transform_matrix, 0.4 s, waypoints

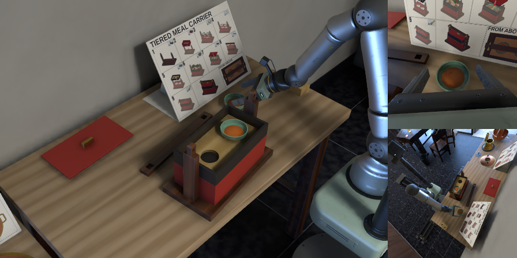R 563 49 847, 75 35 -56, 43 -90 0, 100. Base. Camera -251 1079 1849, 53 -52 -67, -69 -72 1
matrix: 0.508 0.427 0.748 0.563 0.243 -0.904 0.351 0.049 0.826 0.004 -0.563 0.847; gripper: 0.100
base: 0.000 0.000 0.000

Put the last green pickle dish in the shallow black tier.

matrix: 0.509 0.426 0.748 0.572 0.242 -0.905 0.351 0.054 0.826 0.002 -0.563 0.811
